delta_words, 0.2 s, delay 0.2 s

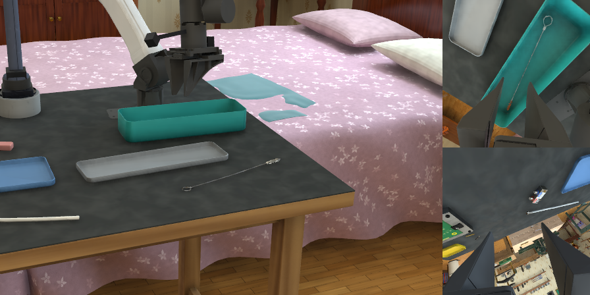R -699 467 1212, 50 77 -39, 83 -28 49, 75. L -71 502 1533, 6 98 -20, -68 19 71, 38. Camera 600, 1 38 92, 100 -4 0

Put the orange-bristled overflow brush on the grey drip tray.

L left 1 down 14 away 2 tipaway 10 cw 5 tipleft 5
